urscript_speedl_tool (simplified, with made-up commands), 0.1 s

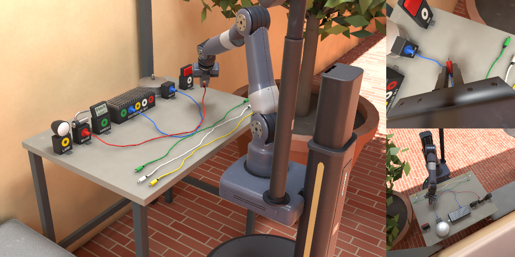R 55 773 1902, -4 88 48, 100 0 8, 13. Base. Camera 886, 0 46 89, 100 -1 0

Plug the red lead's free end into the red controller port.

speedl(in_tool([0.013, -0.150, -0.042, 0.38, 0.01, -0.69]), a=5)
rq_move(255)
set_base([0.000, 0.000, 0.00])
